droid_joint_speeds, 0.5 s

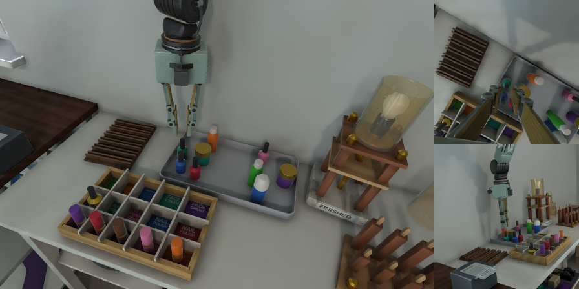R joints -14 47 91 0 41 -44, 857 207 132, 0 0 -100, 85 -53 0, 27. Torso joints 76. Base. Camera 556 -288 589, 50 55 -67, 79 -61 9

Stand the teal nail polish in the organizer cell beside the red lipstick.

[0.00, 0.07, 0.01, 0.00, -0.09, 0.00, 0.85, 0.000, 0.000, 0.000, 0.000]
